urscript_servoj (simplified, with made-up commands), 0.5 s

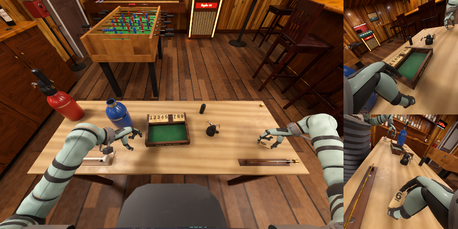R joints 17 53 9 63 136 -128 -22, 366 -477 26, -36 21 -91, 52 85 0, 29, tips 13 10 105, 13 68 106, 5 36 57. L joints 5 37 -8 134 81 -90 46, 350 161 91, -18 -38 -91, -90 43 0, 37, tips 13 -5 104, 13 -73 105, 5 -37 62. Torso joints 244. Base. Head 0 46. Camera 136 -1 581, 60 0 -80, 0 -100 0
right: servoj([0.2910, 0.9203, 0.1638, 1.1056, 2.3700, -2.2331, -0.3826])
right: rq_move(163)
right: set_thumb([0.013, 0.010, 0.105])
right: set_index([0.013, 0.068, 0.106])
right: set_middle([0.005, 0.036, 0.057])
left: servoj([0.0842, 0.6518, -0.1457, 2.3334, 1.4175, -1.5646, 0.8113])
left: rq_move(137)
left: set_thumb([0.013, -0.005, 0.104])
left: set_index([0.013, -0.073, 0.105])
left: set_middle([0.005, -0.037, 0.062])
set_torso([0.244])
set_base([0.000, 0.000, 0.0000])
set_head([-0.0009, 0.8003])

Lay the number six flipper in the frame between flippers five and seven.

right: servoj([0.2590, 1.0077, 0.1719, 1.2452, 2.5032, -2.2561, -0.2296])
right: rq_move(210)
right: set_thumb([0.013, 0.022, 0.104])
right: set_index([0.014, 0.057, 0.105])
right: set_middle([0.005, 0.036, 0.055])
left: set_middle([0.006, -0.037, 0.061])
set_base([0.000, 0.000, -0.0001])
set_head([-0.0026, 0.8016])
